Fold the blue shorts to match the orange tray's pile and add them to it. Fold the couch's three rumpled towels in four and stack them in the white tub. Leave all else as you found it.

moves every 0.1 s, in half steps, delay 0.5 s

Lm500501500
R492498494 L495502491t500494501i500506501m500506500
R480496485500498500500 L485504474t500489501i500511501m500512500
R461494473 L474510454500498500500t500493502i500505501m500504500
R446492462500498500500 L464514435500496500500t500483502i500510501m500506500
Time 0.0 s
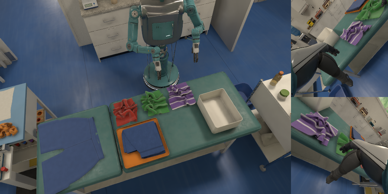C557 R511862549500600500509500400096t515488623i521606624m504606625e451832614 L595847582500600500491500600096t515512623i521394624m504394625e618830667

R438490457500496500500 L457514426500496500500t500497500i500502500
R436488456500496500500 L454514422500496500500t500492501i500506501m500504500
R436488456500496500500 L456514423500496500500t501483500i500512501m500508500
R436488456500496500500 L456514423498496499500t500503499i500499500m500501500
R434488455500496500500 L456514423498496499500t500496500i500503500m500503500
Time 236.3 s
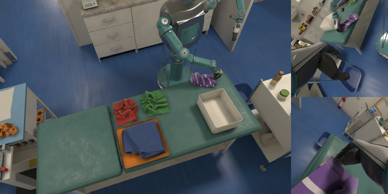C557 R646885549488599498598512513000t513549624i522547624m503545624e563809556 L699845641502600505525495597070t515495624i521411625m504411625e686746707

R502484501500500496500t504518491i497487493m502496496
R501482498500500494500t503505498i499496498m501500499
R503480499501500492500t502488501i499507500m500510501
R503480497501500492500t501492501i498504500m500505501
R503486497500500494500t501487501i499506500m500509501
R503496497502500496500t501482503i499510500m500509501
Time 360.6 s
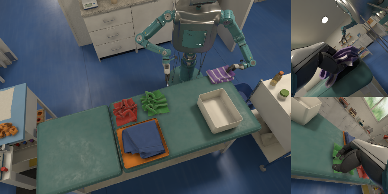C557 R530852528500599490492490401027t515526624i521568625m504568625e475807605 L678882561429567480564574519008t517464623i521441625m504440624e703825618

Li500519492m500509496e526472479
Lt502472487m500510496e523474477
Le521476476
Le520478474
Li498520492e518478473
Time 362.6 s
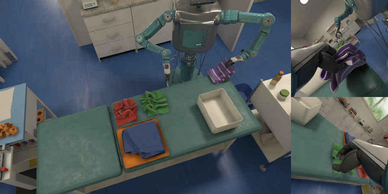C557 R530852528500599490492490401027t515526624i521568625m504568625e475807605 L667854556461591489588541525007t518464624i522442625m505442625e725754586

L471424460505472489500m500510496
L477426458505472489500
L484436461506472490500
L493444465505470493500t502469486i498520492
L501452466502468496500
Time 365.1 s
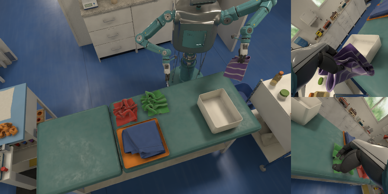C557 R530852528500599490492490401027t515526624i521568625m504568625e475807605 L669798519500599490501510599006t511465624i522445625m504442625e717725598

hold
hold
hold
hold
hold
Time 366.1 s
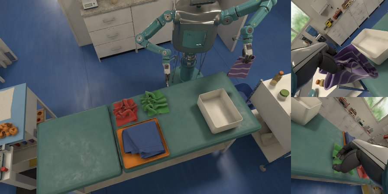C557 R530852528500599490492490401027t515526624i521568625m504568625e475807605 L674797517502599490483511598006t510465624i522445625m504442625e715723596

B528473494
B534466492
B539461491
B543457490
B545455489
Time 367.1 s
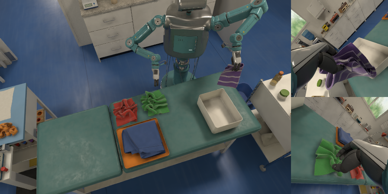C557 R499852511499599490488490401027t515526624i521568625m504568625e444807588 L643797494501599489487511599006t510465624i522445625m504442625e684723569

B519481495
B511490497
hold
hold
hold
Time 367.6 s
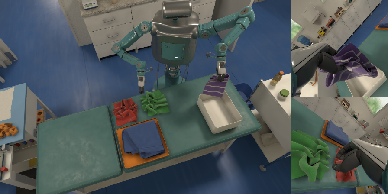C557 R470852496499599490485490402027t515526624i521568625m504568625e420807576 L613797474501599490490510599006t510465624i522445625m504442625e659723549

hold
hold
hold
hold
hold
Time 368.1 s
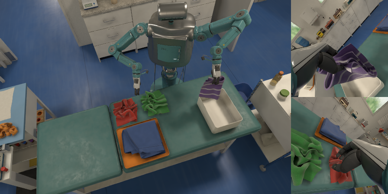C557 R465852494499599490484490402027t515526624i521568625m504568625e417807575 L608797471501599490491511599006t510465624i522445625m504442625e655723546

hold
L522504499502492501500
L545510497504486502500
L554514496506484500500
L554512496506484500500
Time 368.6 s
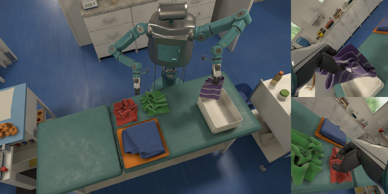C557 R465852494499599490484490402027t515526624i521568625m504568625e417807575 L608797471501599489491511599006t510465624i522445625m504442625e655723546

L554512496504482500500
L550512499504482500500
L533506499
Lt509467485
hold
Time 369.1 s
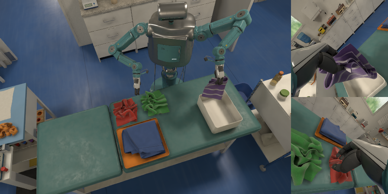C557 R465852494499599490484490402027t515526624i521568625m504568625e417807575 L617799470501600493482507598006t510465624i522445625m504442625e657725549

hold
hold
hold
hold
hold
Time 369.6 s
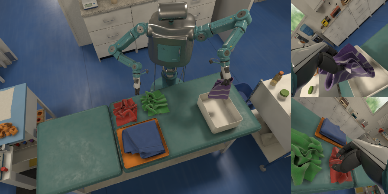C557 R465852494499599490484490402027t515526624i521568625m504568625e417807575 L625801470501600495473505596006t510465624i522445625m504442625e658726550

hold
hold
hold
hold
hold
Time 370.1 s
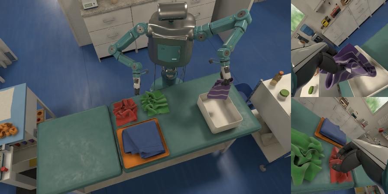C557 R465852494499599490484490402027t515526624i521568625m504568625e417807575 L625800470502600495473505596006t510465624i522445625m504442625e658726550

hold
hold
hold
hold
hold
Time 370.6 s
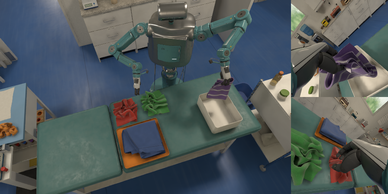C557 R465852494499599490484490402027t515526624i521568625m504568625e417807575 L625800470502600495473505596006t510465624i522445625m504442625e658726550

hold
hold
hold
hold
hold
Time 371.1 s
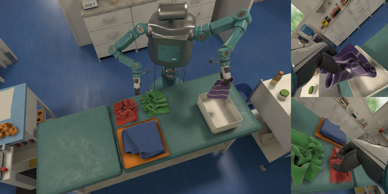C557 R465852494499599490484490402027t515526624i521568625m504568625e417807575 L625800470502600495473505596006t510465624i522445625m504442625e658726550

hold
hold
hold
Le513520501
Le523538501
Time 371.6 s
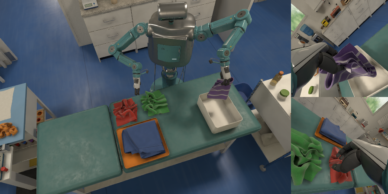C557 R465852494499599490484490402027t515526624i521568625m504568625e417807575 L625800470502600495473505596006t510465624i522445625m504442625e658726550

L500502500e522540499
L499506502e514526497
L498510504502498501500e508516497
L498512506e505512498
L500512504502500501500e505512498
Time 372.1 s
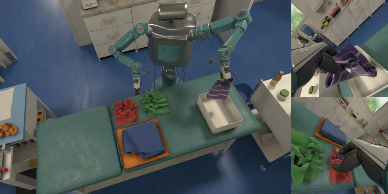C557 R465852494499599490484490402027t515526624i521568625m504568625e417807575 L625800470502600495473505596006t510465624i522445625m504442625e661729551

L500510504e504510500
L498510504
L498512504502500501500
L498512504
L500510504
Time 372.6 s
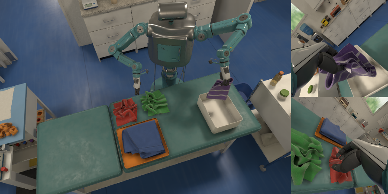C557 R465852494499599490484490402027t515526624i521568625m504568625e417807575 L625803470501600496472504596006t510465624i522445625m504442625e663735550

L500510504
L499510502502500501500
L499512502
L498510504
L498510504
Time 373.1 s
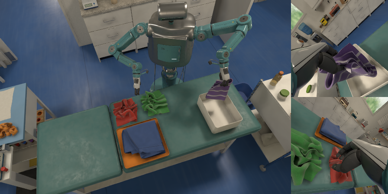C557 R465852494499599490484490402027t515526624i521568625m504568625e417807575 L625806471501600497472504596006t510465624i522445625m504442625e664736550

L498512504502498501500
L500512504
L500510504
L498510504
L498512504503500499500
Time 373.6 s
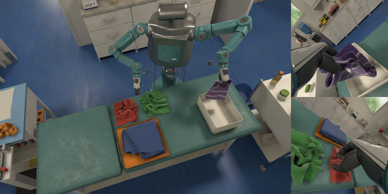C557 R465852494499599490484490402027t515526624i521568625m504568625e417807575 L624808472501600497473503596006t510465624i522445625m504442625e664737549

L499512502
L499510502502500501500
L499510502
L500510504
L500512504
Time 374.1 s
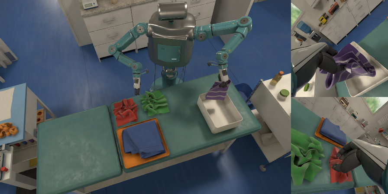C557 R465852494499599490484490402027t515526624i521568625m504568625e417807575 L624812473500600498472502596006t510465624i522445625m504442625e665739548

L498512504502500501500
L499512502
L499510502
L498510504
L498510504502500501500
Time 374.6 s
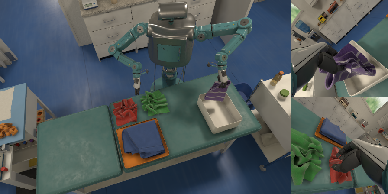C557 R465852494499599490484490402027t515526624i521568625m504568625e417807575 L624814474500600499472501596006t510465624i522445625m504442625e665741548

L501512503
L501512503
L498510504
L498510504503500499500
L498510504
